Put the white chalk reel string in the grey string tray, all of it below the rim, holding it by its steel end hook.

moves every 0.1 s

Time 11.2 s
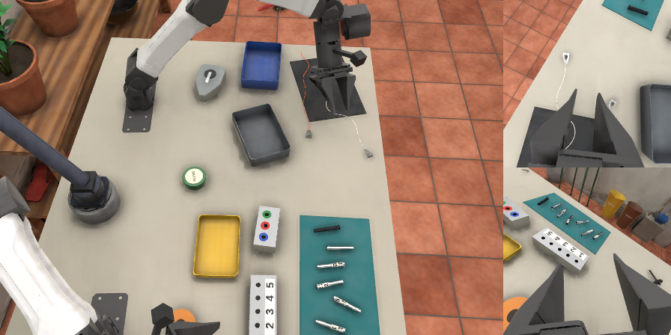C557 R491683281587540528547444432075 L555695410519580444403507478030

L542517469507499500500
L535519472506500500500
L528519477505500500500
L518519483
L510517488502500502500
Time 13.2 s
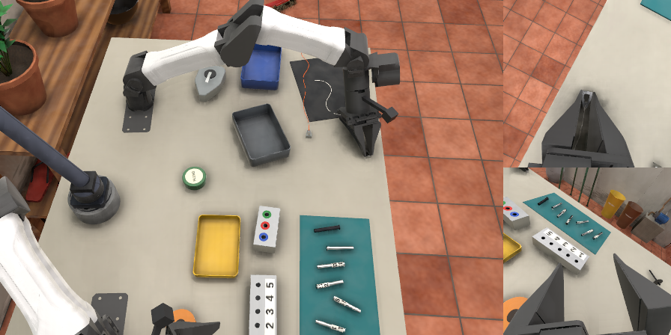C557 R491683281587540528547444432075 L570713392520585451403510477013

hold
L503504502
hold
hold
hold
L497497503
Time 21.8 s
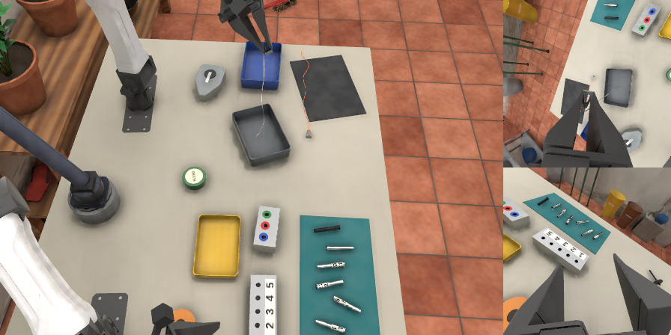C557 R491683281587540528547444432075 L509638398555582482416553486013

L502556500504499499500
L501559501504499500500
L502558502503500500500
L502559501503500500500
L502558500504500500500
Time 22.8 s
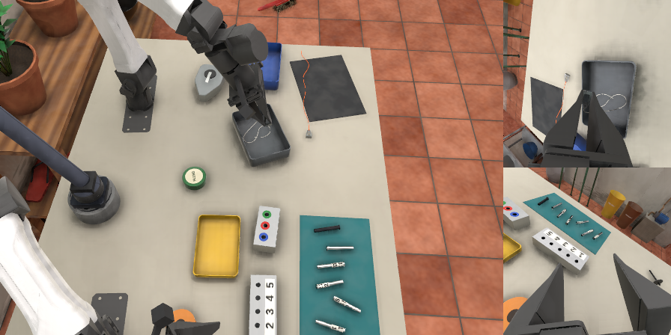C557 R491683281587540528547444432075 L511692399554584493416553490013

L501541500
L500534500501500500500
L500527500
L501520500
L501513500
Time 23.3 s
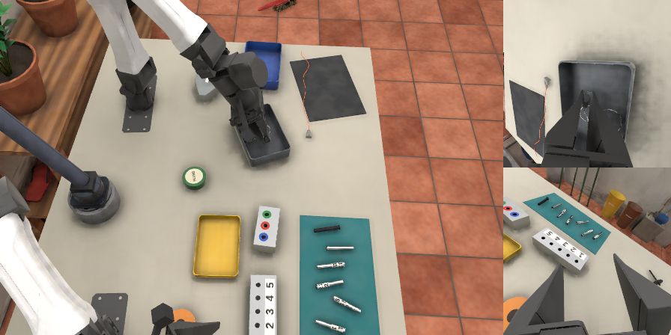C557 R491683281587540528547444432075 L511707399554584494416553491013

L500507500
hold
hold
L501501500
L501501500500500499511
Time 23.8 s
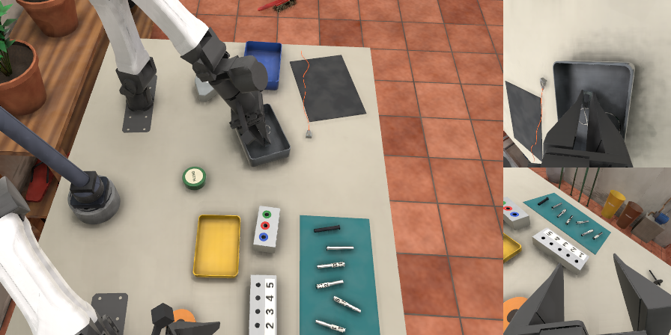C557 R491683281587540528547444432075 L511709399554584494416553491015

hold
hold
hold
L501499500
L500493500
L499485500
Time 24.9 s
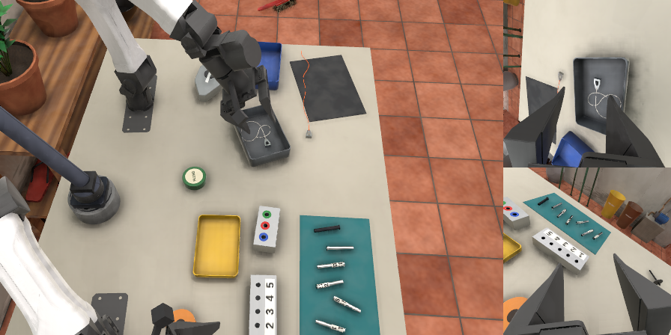C557 R491683281587540528547444432075 L506691399554584493416554492068

L480468502500502501500
L484477502500502500500
L488485502
L493492501
hold
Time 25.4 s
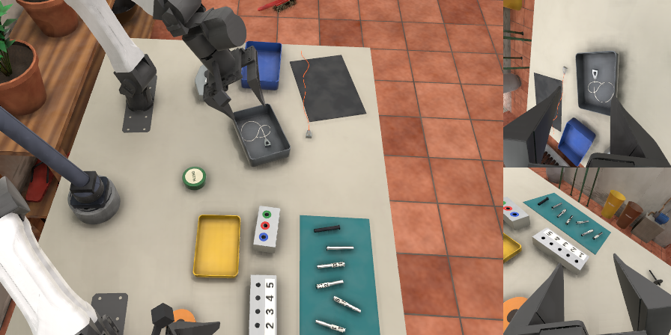C557 R491683281587540528547444432075 L500681400554584492416554494075

hold
hold
hold
hold
hold
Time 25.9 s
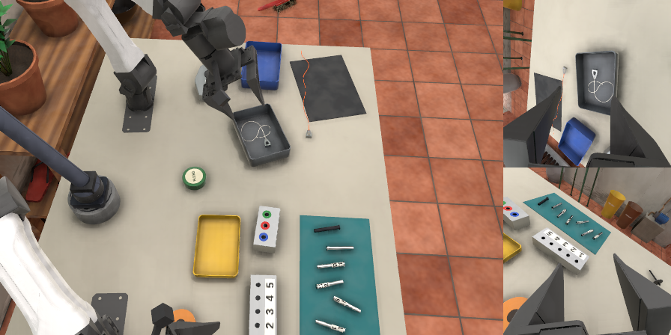C557 R491683281587540528547444432075 L500681400554584492416554494075

hold
hold
hold
hold
hold
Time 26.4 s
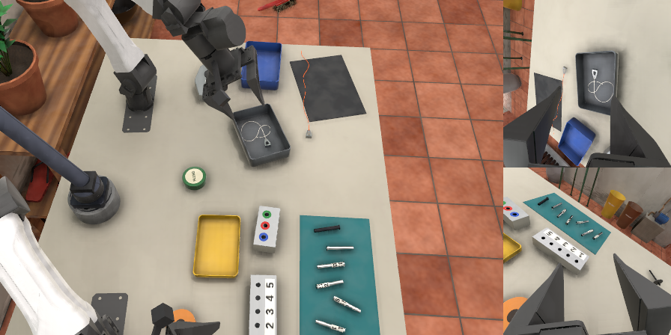C557 R491683281587540528547444432075 L500681400554584492416554494075

done
